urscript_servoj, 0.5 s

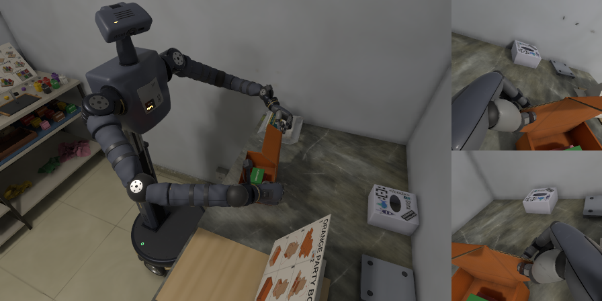R joints 59 27 -54 58 103 -46 10, 697 -72 1097, -17 78 -60, 98 21 1, 0, tips 15 39 125, 16 55 126, 7 43 74, -10 40 66, -21 39 60. L joints 28 51 -28 90 90 -34 34, 626 252 1096, 18 -84 -50, -98 -21 -1, 0, tips 15 -39 125, 16 -54 126, 6 -43 74, -10 -40 66, -22 -39 60. Torso joints 846. Base. Camera 858 -744 1875, -35 66 -67, 90 44 -3
servoj([1.0373, 0.4655, -0.9461, 1.0163, 1.7961, -0.8061, 0.1713]) # right
rq_move(255) # right
set_thumb([0.015, 0.039, 0.125]) # right
set_index([0.016, 0.055, 0.126]) # right
set_middle([0.007, 0.043, 0.074]) # right
set_ring([-0.010, 0.040, 0.066]) # right
set_little([-0.021, 0.039, 0.060]) # right
servoj([0.4887, 0.8944, -0.4917, 1.5654, 1.5626, -0.5999, 0.5890]) # left
rq_move(255) # left
set_thumb([0.015, -0.039, 0.125]) # left
set_index([0.016, -0.054, 0.126]) # left
set_middle([0.006, -0.043, 0.074]) # left
set_ring([-0.010, -0.040, 0.066]) # left
set_little([-0.022, -0.039, 0.060]) # left
set_torso([0.846])
set_base([0.000, 0.000, 0.0000])

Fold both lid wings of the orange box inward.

servoj([1.0177, 0.5746, -1.0639, 1.2564, 1.5259, -0.5740, 0.6419]) # right
set_thumb([0.017, 0.057, 0.117]) # right
set_index([0.019, 0.038, 0.119]) # right
set_middle([0.007, 0.043, 0.071]) # right
set_ring([-0.010, 0.040, 0.063]) # right
set_little([-0.021, 0.040, 0.056]) # right
servoj([0.3911, 0.9123, -0.4731, 1.7370, 1.0175, -0.5046, 1.1867]) # left
set_thumb([0.017, -0.058, 0.117]) # left
set_index([0.020, -0.035, 0.118]) # left
set_middle([0.006, -0.044, 0.069]) # left
set_ring([-0.010, -0.040, 0.060]) # left
set_little([-0.020, -0.040, 0.054]) # left
set_base([0.000, 0.000, 0.0001])
